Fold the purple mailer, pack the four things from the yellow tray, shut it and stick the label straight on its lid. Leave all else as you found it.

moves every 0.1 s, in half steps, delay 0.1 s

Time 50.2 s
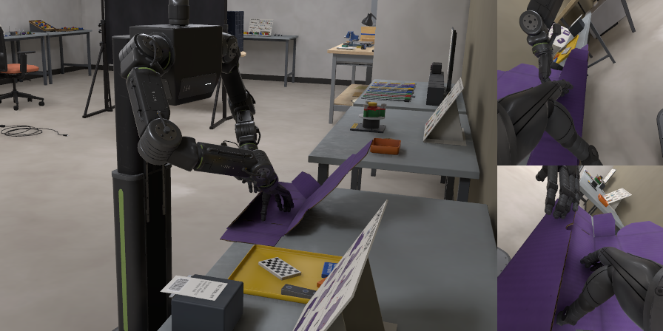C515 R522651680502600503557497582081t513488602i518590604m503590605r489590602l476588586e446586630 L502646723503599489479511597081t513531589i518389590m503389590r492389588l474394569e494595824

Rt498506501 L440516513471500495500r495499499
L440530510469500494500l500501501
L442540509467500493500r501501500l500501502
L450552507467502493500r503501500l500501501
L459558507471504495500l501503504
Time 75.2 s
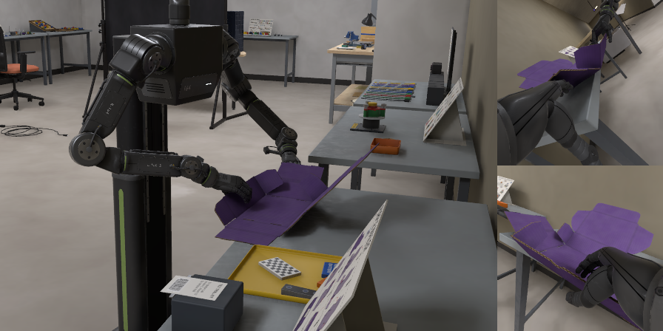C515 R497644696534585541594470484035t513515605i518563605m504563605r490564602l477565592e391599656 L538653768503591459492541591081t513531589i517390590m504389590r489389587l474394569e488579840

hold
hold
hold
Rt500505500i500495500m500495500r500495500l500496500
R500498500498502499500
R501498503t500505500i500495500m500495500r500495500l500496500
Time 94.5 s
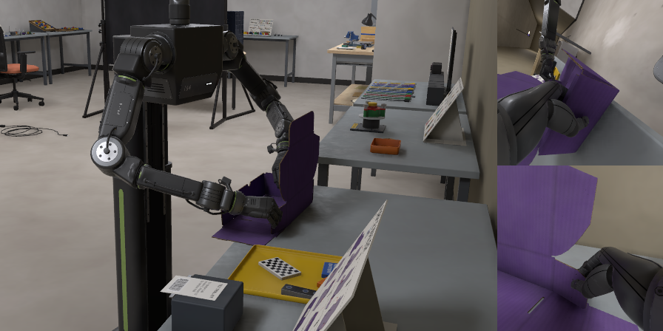C515 R523641646553571547585460465000t514535603i518546606m503541604r490537601l476540591e410601646 L532644723526594477548508588004t513467602i518451604m504451603r489451601l477449591e516584822

L498496499
hold
Rt495531481i496469481m501494497
hold
L498500499
L499508497504500497500
L499516497507500495500
L500522496510498494500
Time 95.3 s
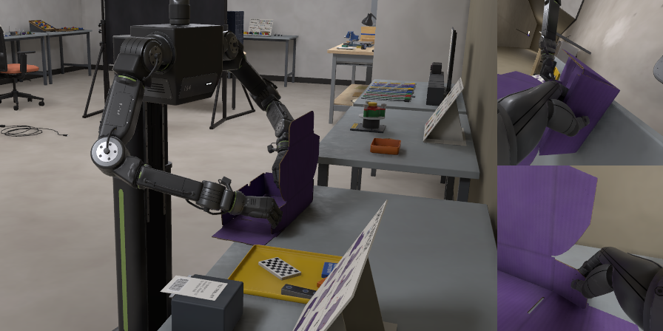C515 R523641646553571547585460465000t514535603i518546606m503541604r490537601l476540591e410601646 L532644723526594477548508588003t514468603i519451604m505452603r490452602l477451592e516584822

L500526496511498492500
L500534496513498493500
L500538496510500494500t504469481m499506498r500503499
L501532498508500498500
hold
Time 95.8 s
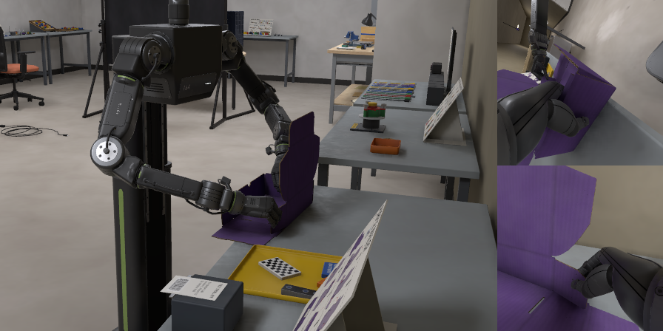C515 R522641646553571547585460465000t514535603i518546606m503541604r490537601l476540591e410601646 L533647723531594484547499588003t512468603i519452603m505453602r490453601l477451591e515587819

L499516497503500499500
L499516497
hold
hold
L498520499504500502500
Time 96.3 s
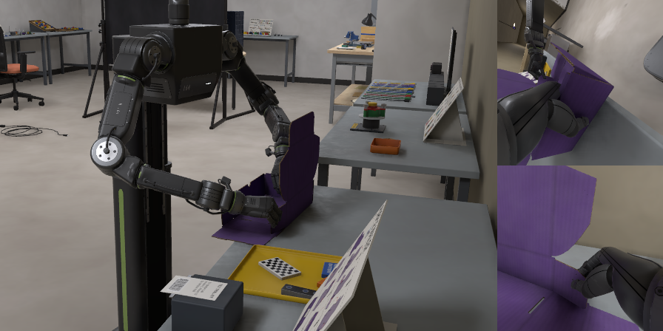C515 R522641646553571547585460465000t514535603i518546606m503541604r490537601l476540591e410601646 L533648723532593485547497588003t512468602i519452603m504453603r490453601l477451591e515588818

L498528499508502502500
L497530501509502500500
hold
hold
hold
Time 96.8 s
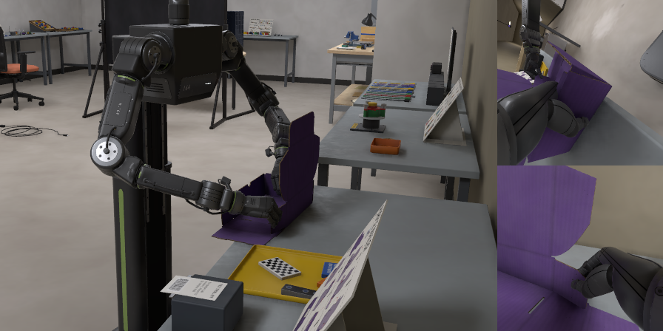C515 R522641646553571547585460465000t514535603i518546606m503541604r490537601l476540591e410601646 L533649723532594488547495588003t512468602i519452603m504453603r490454601l477451591e515589817

Rm501495498 L500514500499500502500t505470484i498514494
L500506500498500504500t502486494i499506498m500503499r500501500
L498498499496500503500t500501500i500499500m500499500r500499500
L498492499496502503500l500499500
L498486499495502502500t500501500i500498500m500498500r500498500l500498500
L500480500495502502500t500501500i500498500m500498500r500497500l500497500
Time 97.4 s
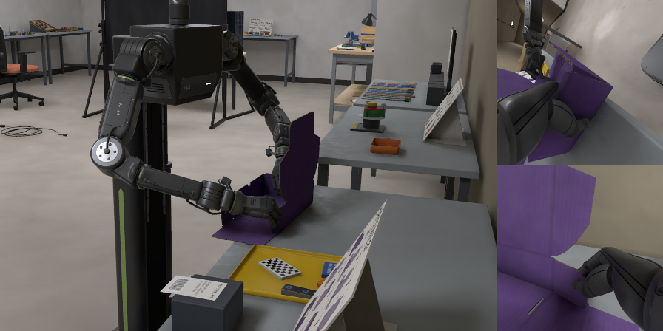C515 R523641646553571547585460464000t514535603i518546606m505542605r490537601l476540591e410601646 L532649723531594487547497588008t512471603i519451604m504452603r490453601l477451591e515588818

L500484500495500502500t500501499i500497500m500497500r500496500l500496500
Li500498500m500498500
Lt499500499i500501500
hold
hold
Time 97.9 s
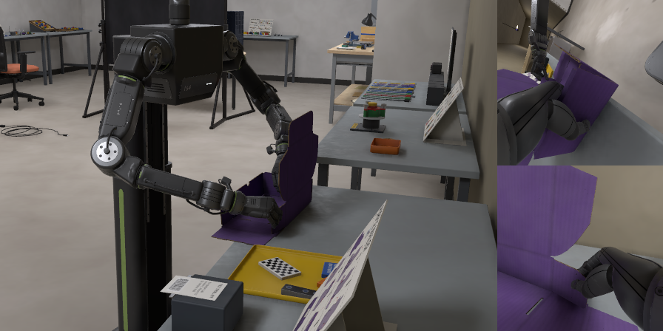C515 R523641646553571547585460465000t514535603i518545606m505542605r490538602l476540591e410601646 L533646723530594484548500588012t512473602i519449604m504449603r490449601l477447591e516587819

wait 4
L497502501t501500502i498500502m499501502r500503501l500504500
L497504501t501505502
Li499501501m499502502r500503501l500504500
L498504499i500505500m500504501r500505500l500504500
L500504500i500506500m500505500r500505500l499504500
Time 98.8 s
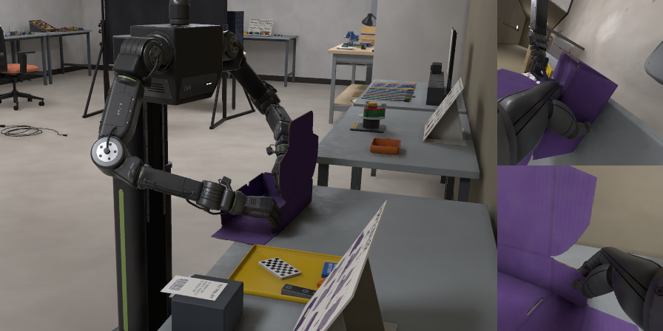C515 R523641646553571547585460465000t514535603i518545606m505542605r490538602l476540591e410601646 L533647723530594484548500588015t512477604i518450605m503450605r490452602l477451592e516587819

L500506500m500506500r500505500l500504500
L500506500t500498500i500502499r500504500l500504500
Lt501488497i500506497m500502498r500504500l500504500
Lt503475491i499512494m501505496r500504498
L499502502t505466483i498518491m501508495r501506497
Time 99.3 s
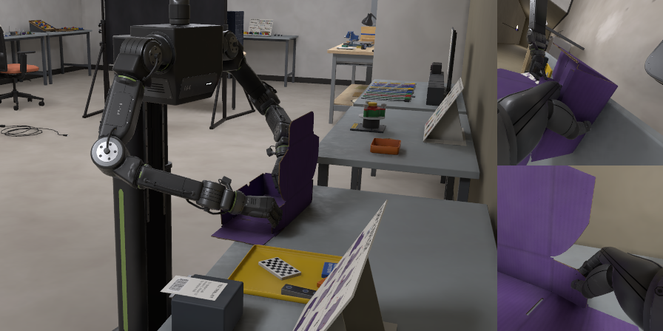C515 R523641646553571547585460465000t514535603i518545606m505542605r490538602l476540591e410601646 L533648722530594484548500588006t513474604i518455605m503456605r490457603l477457592e516588818

Lt505466481i498519490m501509495r501507497
Lt504466481i498520489m500510495r501506497l500501500
Li497521489
Lr501507496l500502500
L498504499501498498500
Rm499494496 L498512499504498497500r502506497l501502499
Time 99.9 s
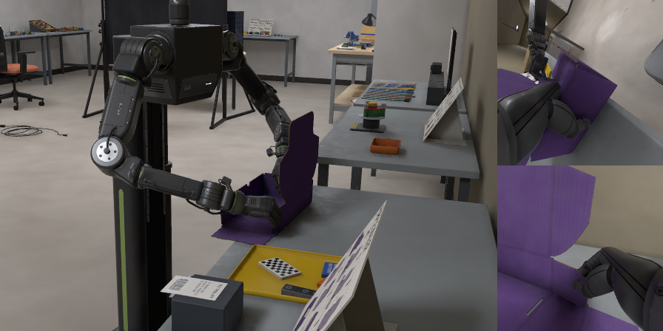C515 R523641646553571547585460465000t514535603i518545606m505542605r490538602l476540591e410601646 L533648723530594484548500588003t513472603i518456605m501457604r489458602l477458592e516588818

L500516500505498496500
L500516500
hold
Lt505465480i498519490m503508496r500504498
hold
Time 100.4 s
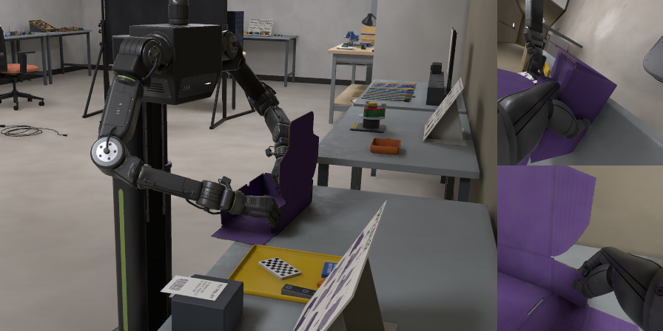C515 R523641647553571547585460465000t514535603i518546606m502541604r490538602l476540591e410601646 L533648722532594486547497588003t513473603i518457605m501458604r490459602l477459591e515588817

hold
L499520502504500502500
L499524502506500501500
hold
L501524503
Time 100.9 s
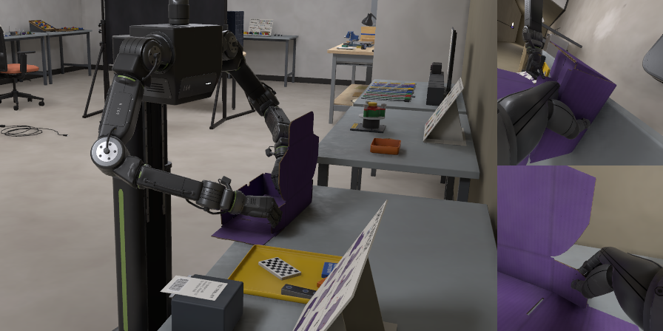C515 R523641647553571547585460465000t514535603i518546606m502541604r490538602l476540591e410601646 L533649722532594487547496588003t512472603i517457605m505457604r489459602l477459591e515589817

hold
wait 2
Rt496528485i498478489
Rt493511496i499493496m501506501r499504501l500501501
Rt493477503i501522501m499528503r497524505l495510503
Rt499444494i502549493m499553496r496548500l491535500
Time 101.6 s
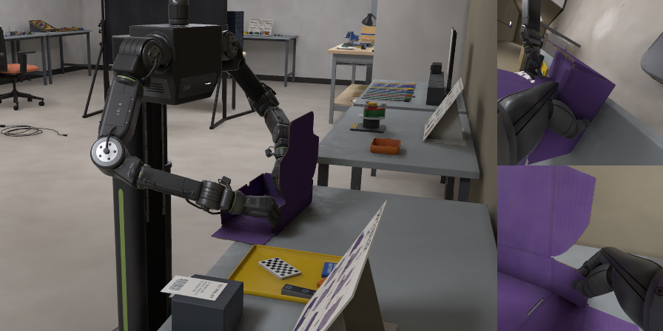C515 R522641647553571547585460465000t514535604i517547606m502543605r490539602l476540591e410601646 L533649722532594488547495588003t512473603i517457605m505457604r489459602l477460591e515589817

Rt500439489i502559484m501558488r497562488l494552488
Ri499543483m502540486r501550482l502552477
Rt502478487r503528485l505531481
Rt503490494i499507495m501507495r504510493
Rt505495496m500505496r502504497l503506493
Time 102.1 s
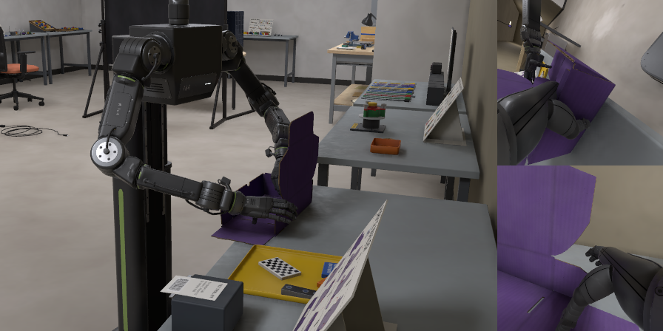C515 R522642647553571547585460465081t511474594i518607592m503606595r487607591l471600576e410601646 L533649722532594488547495588003t512473603i517457605m505457604r489459602l477460591e515589817

Rt503497497
hold
R492490482t497500499l500501499
R479472447
R453454428
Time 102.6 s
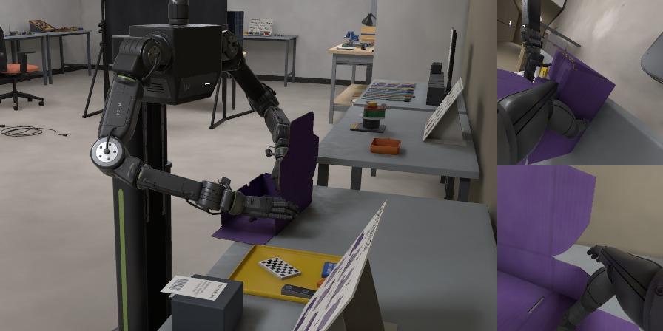C515 R522641646552571547585460465081t515468589i518610590m503611591r489611588l474605569e410601646 L533649722532594488547495588003t512473603i517457605m505457604r489459602l477460591e515589817

R428444435e432456465
R405448466e408448477
R392454502
R391462536497496501500
R399470563493488501500
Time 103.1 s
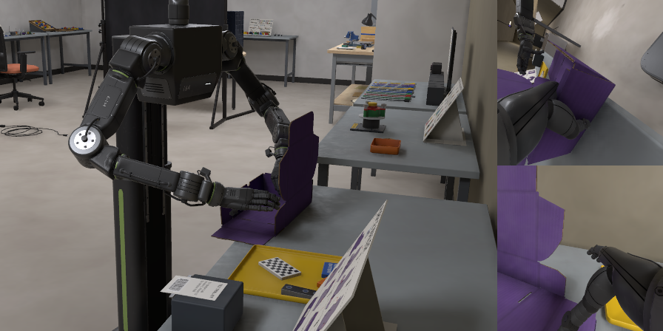C515 R507631636553571547585460465081t513469589i518610590m503611591r489611588l474605569e395592641 L533649722532594488547495588003t512473603i517457605m505457604r489459601l477460591e515589817

R421480585485480503500
R447492603477472504500
R470502616473468503500e482456470
R482506620470466504500e505460455
R483508621470464504500e509484475
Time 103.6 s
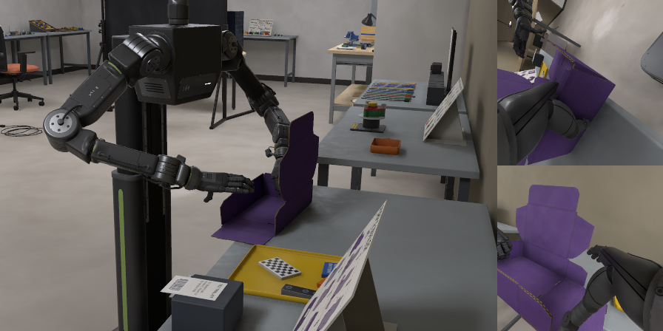C515 R491628653545577544589458482081t513469589i518610590m503611591r489611588l474605569e381582642 L532649722532594488547495588003t512473603i517457605m505457604r489459602l477460591e515589817

R485506622470464504500
R485506622470464504500
R486506620469466503500
R486508620469466503500
R486508620470466504500
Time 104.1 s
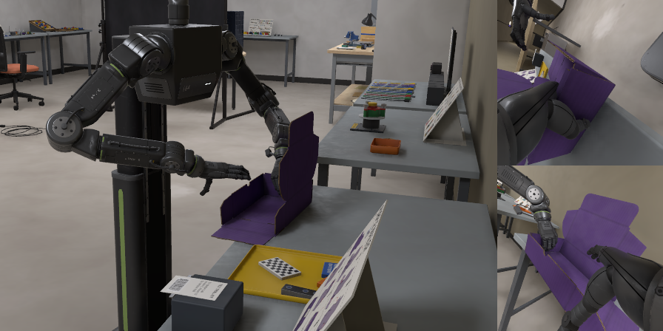C515 R486630678533588535591460514081t513469589i518610590m503611591r489611588l474605569e381585645 L532649722532594488547495588003t512473603i517457605m505457604r489459602l477460591e515589817

R486508620469466506500
R485508618469466506500
R490518613470466504500
R496538603473468503500
R511560575478476502500
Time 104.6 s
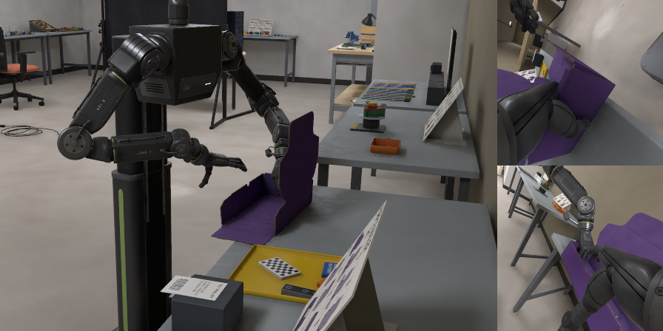C515 R483632702523595521585470544081t513469589i518610590m503611591r489611588l474605569e383596661 L532649722532594488547495588003t512473603i517457605m505457604r489459602l477460591e515589817

R525580537487486502500e541532529 L501518503
R537574504e543526510
R542550486
R536524485
R524506490500500500500
